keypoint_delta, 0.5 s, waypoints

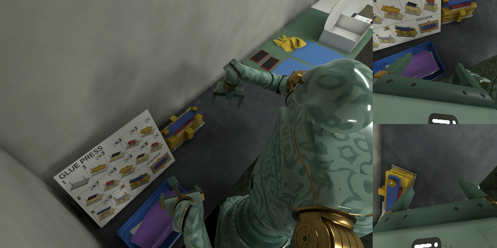R 191 820 739, -1 100 1, 99 1 -11, 110. L -24 778 285, -14 78 61, 97 -1 24, 110. Base. Camera 992, 0 80 60, 100 0 0

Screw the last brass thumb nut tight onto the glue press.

R502500500501501499501500499 L500500500499500500499500500 B500500500
